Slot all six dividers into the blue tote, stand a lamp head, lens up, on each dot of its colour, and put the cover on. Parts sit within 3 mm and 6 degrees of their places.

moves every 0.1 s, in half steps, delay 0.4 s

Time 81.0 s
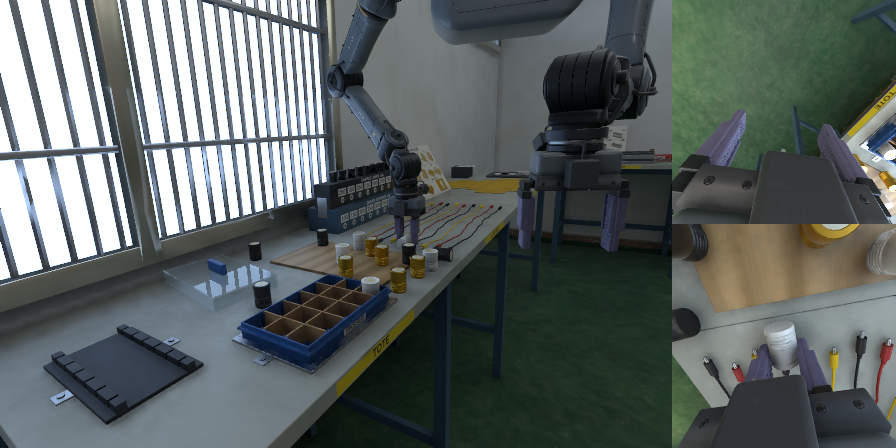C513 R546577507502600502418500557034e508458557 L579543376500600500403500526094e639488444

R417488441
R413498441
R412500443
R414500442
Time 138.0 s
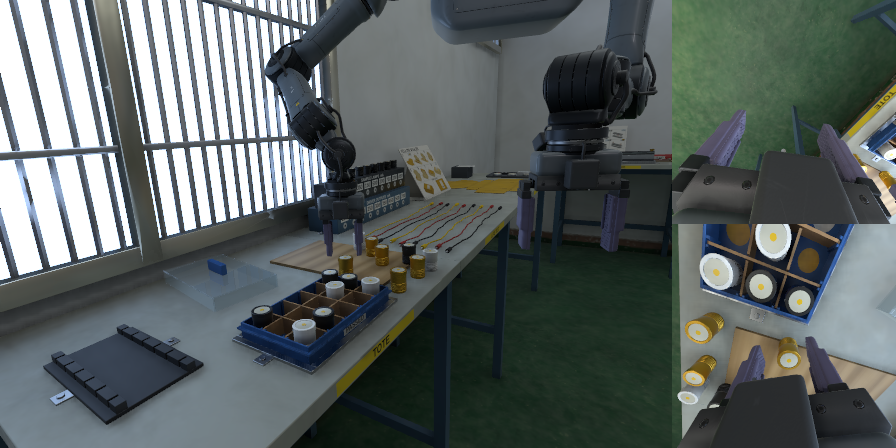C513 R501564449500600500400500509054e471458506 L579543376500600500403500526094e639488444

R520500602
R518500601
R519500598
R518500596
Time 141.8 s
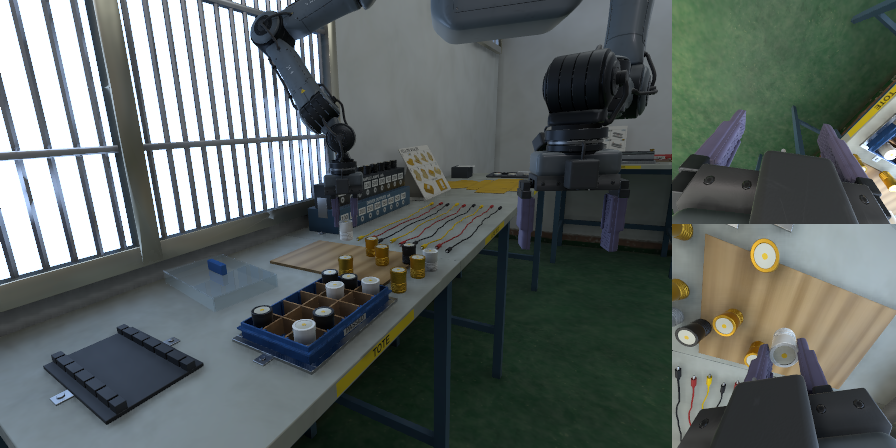C513 R501556478500600500400500509034e461434519 L579543376500600500403500526094e639488444

R465502404
R465500404
R464500402
R463502405
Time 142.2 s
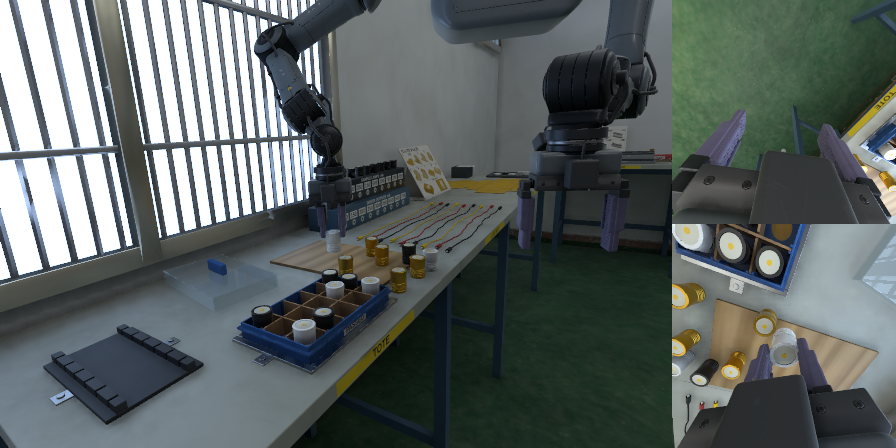C513 R493557457500600500400500509034e464445512 L579543376500600500403500526094e639488444

R464502407
R469502413
R476500436
R484500461
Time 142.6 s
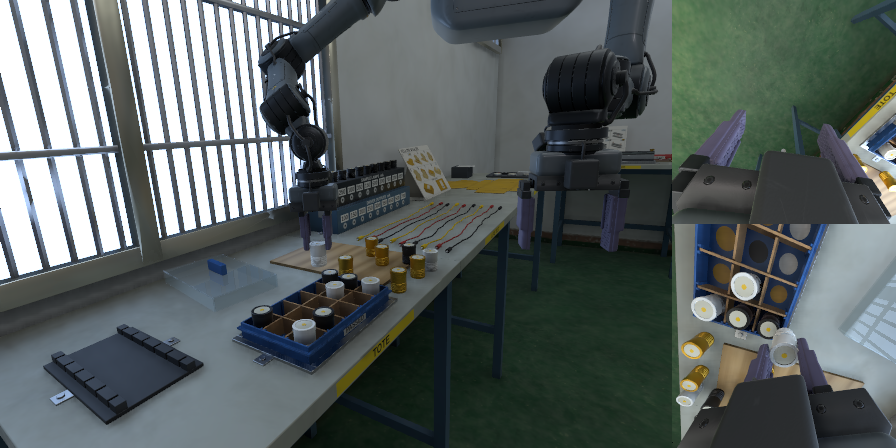C513 R486557435500600500400500509034e468455500 L579543376500600500403500526094e639488444

R491500482
hold
R500500500
hold
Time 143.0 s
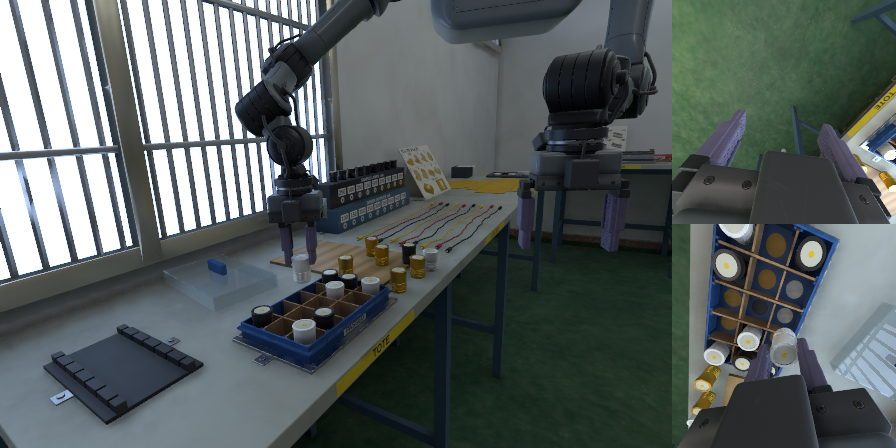C513 R479558417500600500400500509034e473460485 L579542376500600500403500526094e639488444

R500502500
R500512500
R500528500
R500544500
R502554499
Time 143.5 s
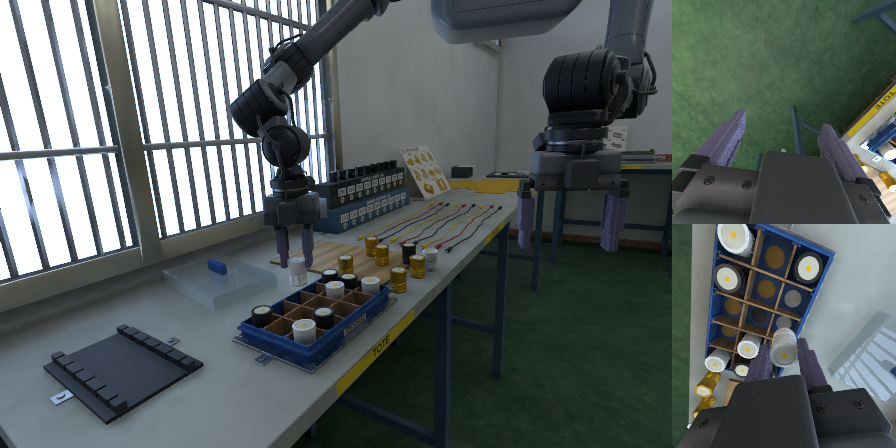C513 R478558414500600500400500509034e474460483 L579543376500600500403500526094e639488444

R502548499
R500534500500500500510
R498520501
R500512500
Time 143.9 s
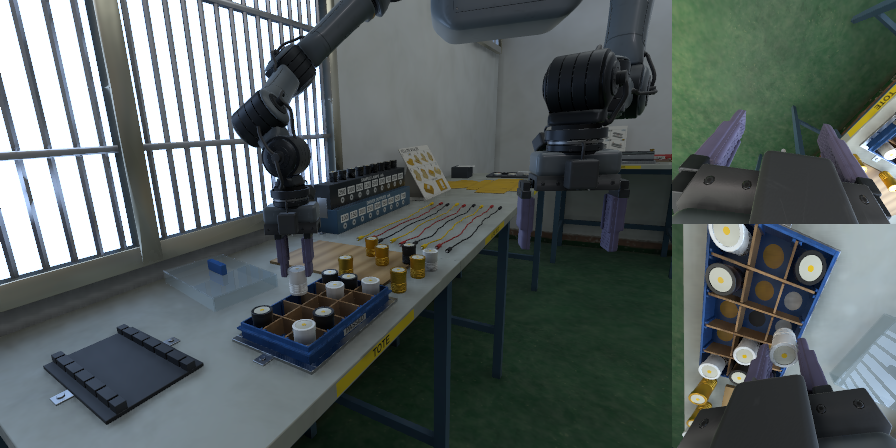C513 R478564414500600500400500509034e476462481 L579543376500600500403500526094e639488444

hold
hold
hold
hold
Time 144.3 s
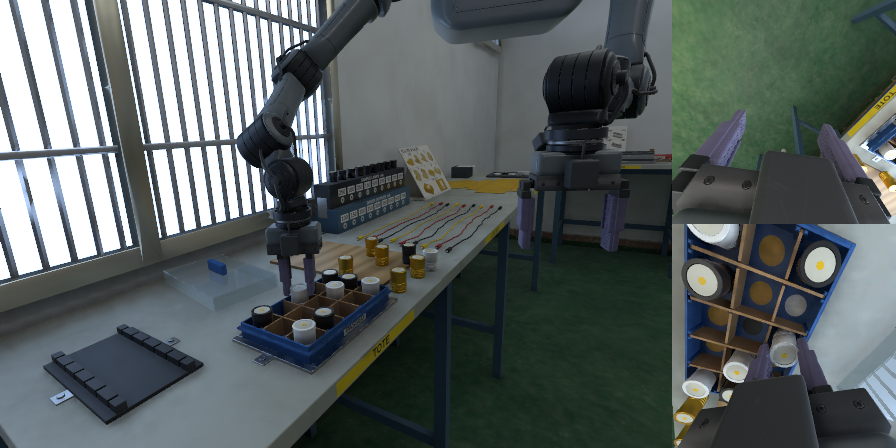C513 R478572414500600500400500509034e479465479 L579543376500600500403500526094e639488444

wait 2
R500484500
R502468506500500500510
R517464530
R534468557e470480558
